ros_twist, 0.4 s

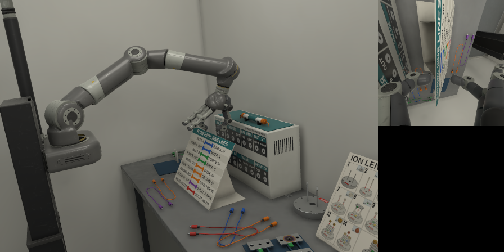R 656 -52 279, -28 19 -94, -96 -1 28, 40, tips 0 -33 158, 30 122 160, 0 31 160, -30 122 160. Base. Camera 2 -1414 689, 36 90 -25, 91 -40 -11

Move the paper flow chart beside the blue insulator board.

twist: {linear: {x: -0.036, y: 0.015, z: -0.079}, angular: {x: 0.00, y: 0.00, z: 0.00}}
gripper: {position: 0.027}
thumb: {thumb_x: 0.000, thumb_y: 0.005, thumb_z: -0.005}
index: {index_x: 0.000, index_y: -0.005, index_z: 0.005}
middle: {middle_x: 0.000, middle_y: -0.018, middle_z: -0.008}
ring: {ring_x: 0.000, ring_y: -0.005, ring_z: 0.005}
cmd_vel: {linear: {x: 0.000, y: 0.000}, angular: {z: 0.000}}
